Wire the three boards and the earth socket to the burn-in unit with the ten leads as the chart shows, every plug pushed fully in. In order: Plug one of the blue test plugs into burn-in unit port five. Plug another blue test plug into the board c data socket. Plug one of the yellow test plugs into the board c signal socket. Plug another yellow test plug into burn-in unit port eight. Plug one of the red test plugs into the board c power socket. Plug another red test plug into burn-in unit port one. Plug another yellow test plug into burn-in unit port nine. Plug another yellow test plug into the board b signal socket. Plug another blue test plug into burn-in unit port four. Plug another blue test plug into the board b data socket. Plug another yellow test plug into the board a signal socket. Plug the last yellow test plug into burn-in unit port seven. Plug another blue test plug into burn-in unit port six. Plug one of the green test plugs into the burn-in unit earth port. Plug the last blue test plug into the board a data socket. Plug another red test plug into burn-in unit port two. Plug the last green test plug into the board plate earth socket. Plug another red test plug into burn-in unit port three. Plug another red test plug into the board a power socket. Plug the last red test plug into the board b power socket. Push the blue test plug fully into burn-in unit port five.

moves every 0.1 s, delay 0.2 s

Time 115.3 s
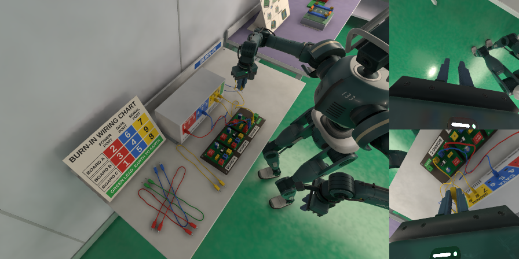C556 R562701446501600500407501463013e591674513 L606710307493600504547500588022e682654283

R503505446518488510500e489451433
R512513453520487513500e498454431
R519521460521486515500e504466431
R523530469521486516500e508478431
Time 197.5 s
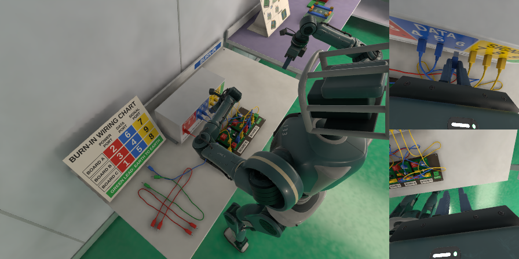C556 R616683466493600505555500584022e688652445 L530740444462587530561500579013e515696361

L500500500
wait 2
L499500501
L498499503500501500500
L496498504
L496499503
L496500503
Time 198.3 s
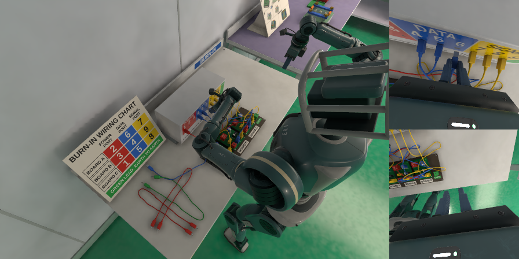C556 R616683466493600505555500584022e688652445 L530740445462587530562500579013e515696361

L496500503
L496500504
L496501503
L495501504
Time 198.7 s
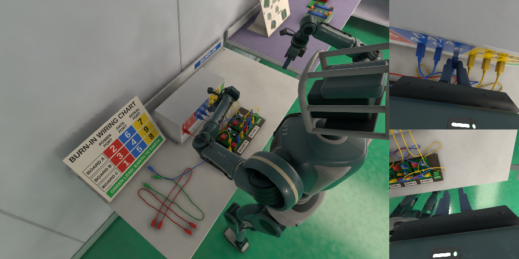C556 R616683466493600505555500584022e688652445 L528739446462587530562500578013e515696362

L494501505
L493501505501500501500
L493501505
L492501507
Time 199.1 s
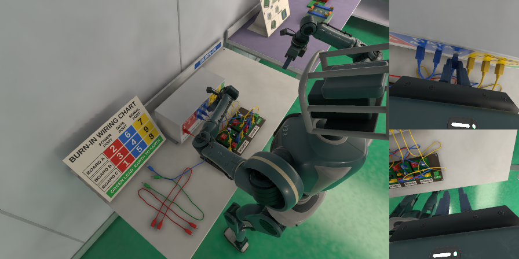C556 R617683466493600505555500584022e688652445 L527739447462587530562500579013e515695362

L491501507
L490501508
hold
hold
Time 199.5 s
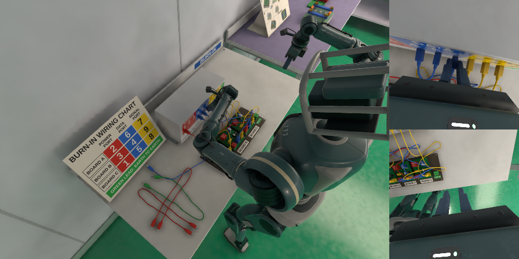C556 R617683466493600505555500584022e689652445 L526739447462587530562500579013e516695363

hold
L496501503e497498499
L499501500502500501510e496499498
L500501500502500501509
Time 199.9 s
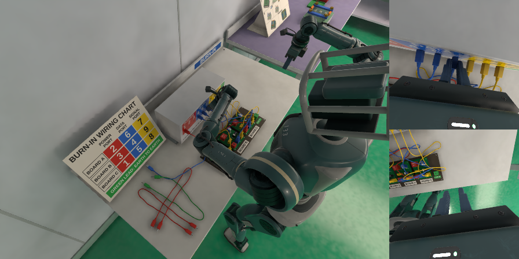C556 R617683466493600505555500584022e688652445 L526739448462588530562500579013e516695363

hold
hold
L500499499
L502491498
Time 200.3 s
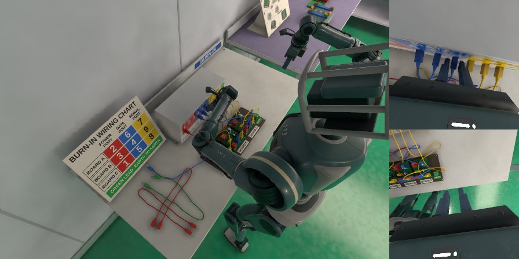C556 R616683466493600505555500584022e688653445 L526740448461587531562499579022e515695362

L505480496
L508462495
L509449494
L507447495e495476508
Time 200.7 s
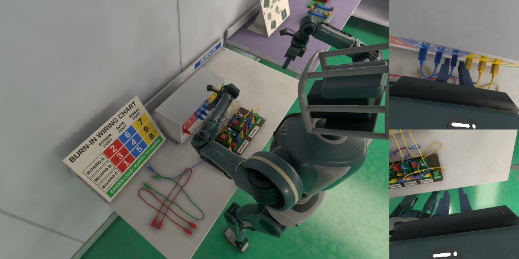C556 R616683466493600505555500584022e688653445 L527734446461587532562499578022e514694362

L504453497
L501467499
L501481500
L500492500
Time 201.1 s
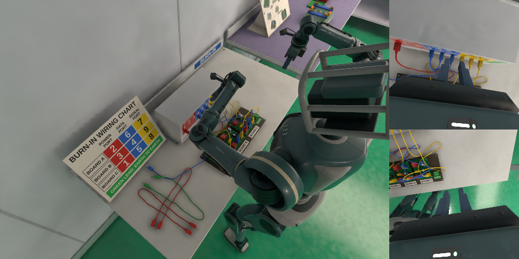C556 R616683466493600505555500584022e688652445 L530715444461586532562499578022e512685365

L500497500
hold
hold
B499498499
B496493496
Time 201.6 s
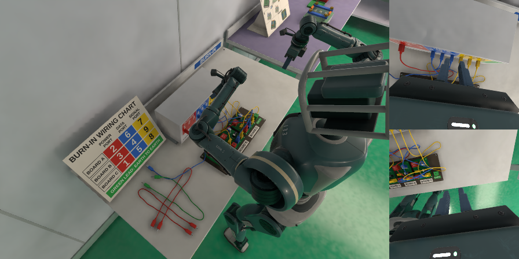C556 R616683466493600505555500584022e688652445 L530710444461586531562500578022e512683366

B492485491
B488477486
B485471483
B483468481
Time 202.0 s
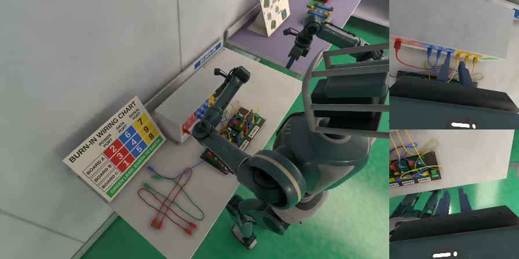C556 R623683467493600505556500583022e693652444 L536710447462587532563499577022e515683368

B482468481
B483470482
B485473483
B488478486
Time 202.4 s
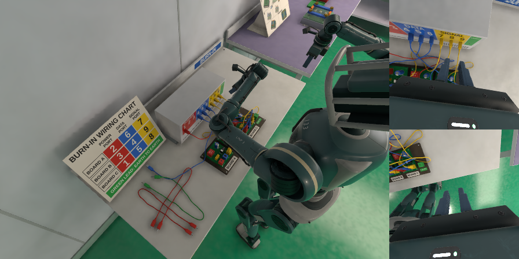C556 R643683469493600505560500580022e713652443 L555710453463586534567500574022e532683376

B492485491
B497493496
hold
hold
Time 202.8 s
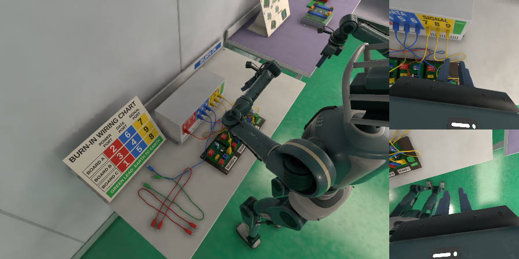C556 R660683470493600505563500577022e728652441 L572710457464586535570500571022e544683381

hold
hold
hold
L500500500
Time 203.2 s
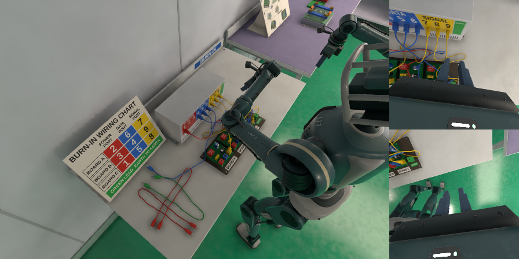C556 R659683470493600505563500577022e728652441 L571710457464586535570500571022e544683381

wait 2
L494501494500499500500
L485502486500497500500
L472503474500494500500
L463503465500492500500e468507472
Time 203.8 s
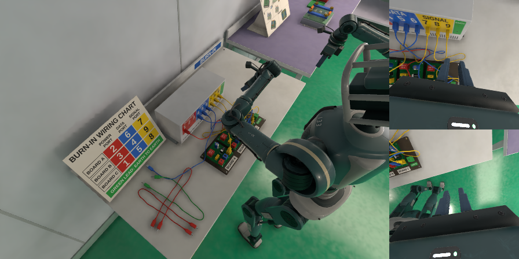C556 R659683470493600505563500577022e729652441 L570710457464586535570500572022e544683381

L457503459500491500500e459493466
L454501457500491500500e455482461
L453500457500491500500e458476459
L454501456499491500500e465483457
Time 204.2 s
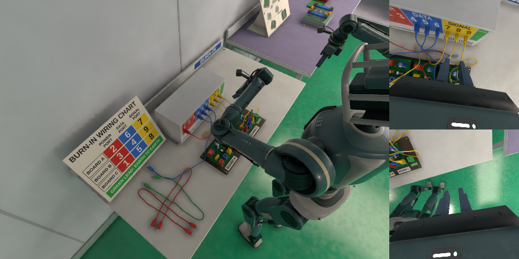C556 R659683470493600505563500577022e729652441 L558711446462586532563499577022e531684370

L454500456499491500500
L454500456499491500500
L454500456500491500500
L454500456500491500500
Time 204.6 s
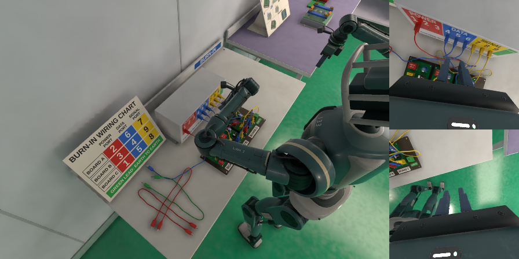C556 R659683470493600505563500577022e729653441 L536712425457586526552499586022e515678351

L454500456499491501500e487492448
L454500456499492501500e491489448
L454500456499492500500e495489448
L454500456500492500500e499489448
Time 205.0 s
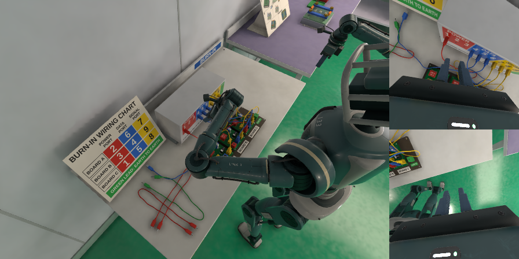C556 R659683470493600505563500577022e729652441 L517712406454586521540499592022e508677329

L454501456500491500500e502487450
L455503456500491500500e506491455
L455506456500492501500
L455509457499492501500
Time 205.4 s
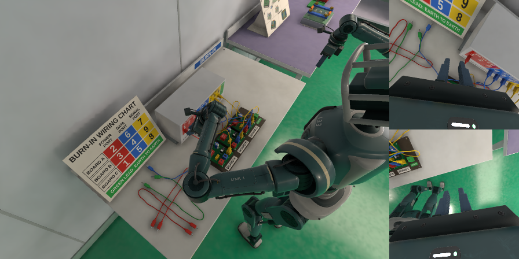C556 R659683470493600505563500577022e729652441 L498712388452587515529500596022e507672307

L456514457499492501500
L458520459500492500500
L461528461500492500500
L464536465500492500500
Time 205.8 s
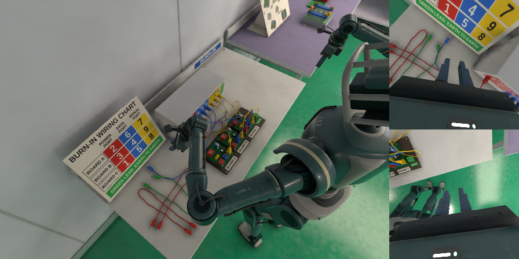C556 R659683470493600505563500577022e729652441 L479716370451587508517500599022e511668290

L470544471500493501500
L477549477500495501500
L485547484500497500500
L491541491500498500500
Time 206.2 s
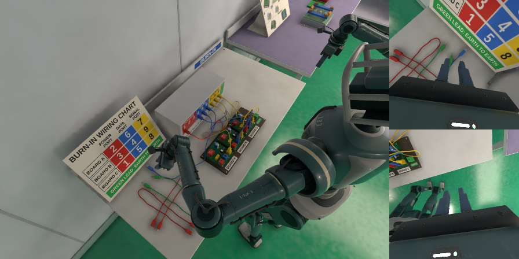C556 R659683470493600505563500577022e729652441 L463731356450587503505500600022e513666284

L496529497
L500518499
L500507500
L501502500
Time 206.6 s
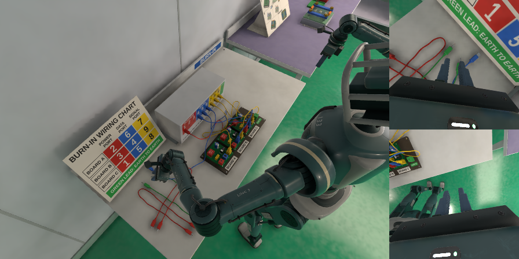C556 R659683470493600505563500577022e729652441 L458748351450587501502500600022e513671286

hold
hold
L500500500
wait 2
L502505507
L504510513
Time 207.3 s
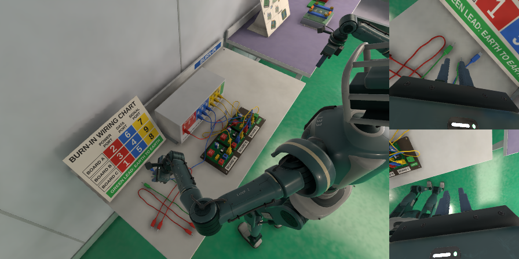C556 R659683470493600505563500577022e729652441 L458750351450587501502500600022e513672287

L505517514499501500500
L504521511e496510515
L503521508
L500517504
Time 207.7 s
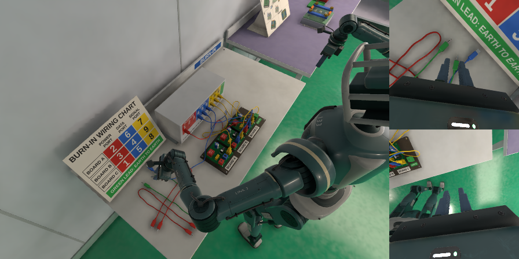C556 R659683470493600505563500577022e729652441 L460754355450587501502500600022e512675290

L501513500
L500508499
hold
hold
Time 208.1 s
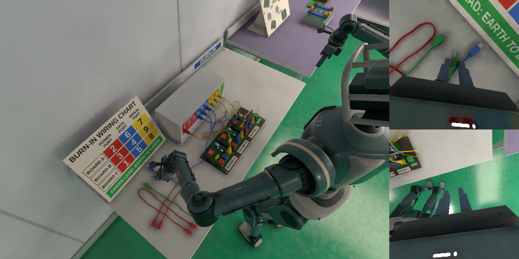C556 R659683470493600505563500577022e729652441 L460761357450587501503501600022e511678294

L500501500500500500478
hold
hold
L500501500
